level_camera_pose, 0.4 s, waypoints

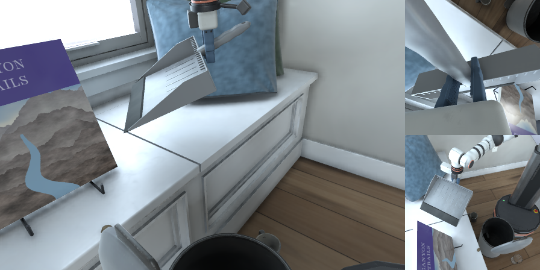R 11 168 686, 5 99 11, 14 10 -99, 24. Camera 925, -3 50 87, 100 5 0
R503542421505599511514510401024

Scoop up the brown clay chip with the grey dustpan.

R506546414509599510540505409000
